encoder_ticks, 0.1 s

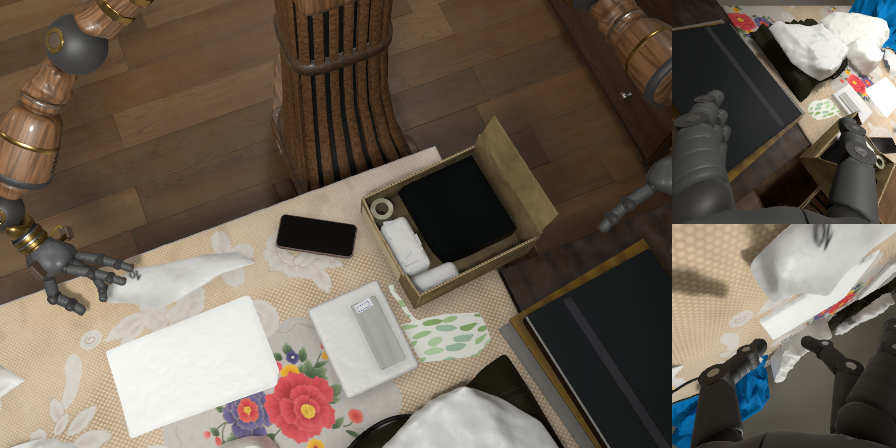R joints -11 53 34 140 -60 -169, 360 -695 837, 73 30 -62, 2 89 46, 39, tips 0 -29 145, 23 102 129, 0 28 147, -23 102 129. L joints 20 23 85 63 -69 56, 677 260 1027, 55 -59 -59, -58 -78 24, 126, tips 0 76 145, 23 -74 147, 0 -74 147, -23 -74 147. Torso joints 890. Camera 887 -399 2257, -33 13 -94, 37 93 0
1923,2657,2440,3643,1365,130,39,0,-29,145,23,102,129,0,28,147,-23,102,129,2275,2305,3014,2761,1259,2687,126,0,76,145,23,-74,147,0,-74,147,-23,-74,147,890

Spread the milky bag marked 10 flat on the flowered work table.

1878,2670,2510,3648,1416,159,40,0,-30,145,23,102,129,0,28,147,-23,102,129,2275,2306,3015,2762,1259,2687,126,0,76,145,23,-74,147,0,-74,147,-23,-74,147,890
